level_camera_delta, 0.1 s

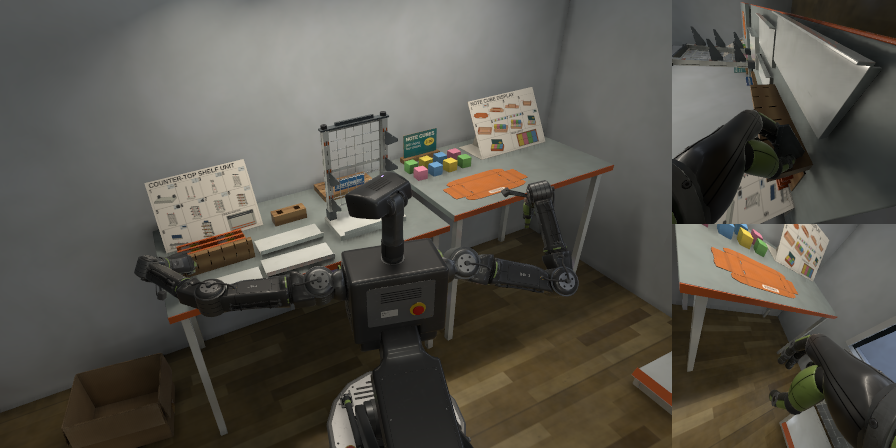R 636 930 1415, 4 100 8, 36 -8 93, 42, tips 15 18 124, 24 75 125, 6 75 125, -10 40 66, -21 39 59. L -636 1005 1328, -29 70 65, -91 0 -40, 6, tips 15 -36 125, 24 -58 125, 6 -57 125, -10 -41 66, -21 -39 60. Base. Camera 1798, -4 53 85, 100 7 0

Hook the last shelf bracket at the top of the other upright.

R500500500t500499500m500501500r500500500l500500500 L500500500500500500494t500495500i500505500m500505500r500500500l500500500 B500500500
